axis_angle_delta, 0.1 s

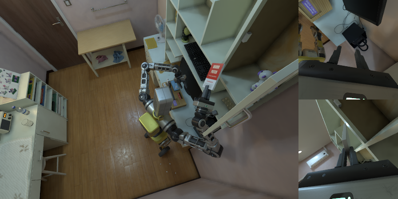R 275 -177 919, 76 49 42, 65 -61 -46, 11. L 424 81 448, 4 -62 -78, 47 -68 56, 43. Base. Camera -207 -332 1632, 22 39 -89, 79 -61 -8

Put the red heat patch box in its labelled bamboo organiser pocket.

right position: 0.5 0.3 -2.4; rotation: -0.89 -0.39 0.22 9.3; gripper: 0.9
left position: -1.1 -4.1 3.6; rotation: -0.81 0.44 0.40 9.3; gripper: 4.0
base: 0.0 0.0 0.0
